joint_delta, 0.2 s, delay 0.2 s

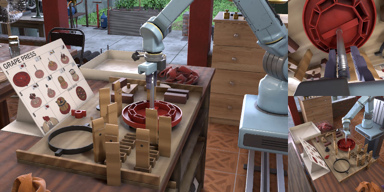R joints -42 34 -38 113 18 50 166, 509 111 173, 1 0 -100, 23 97 0, 28. Torso joints 583. Base. Camera 166 1303 621, 28 -88 -37, -95 -30 0

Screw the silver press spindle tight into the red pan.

R558484576494446482294500 B500500500
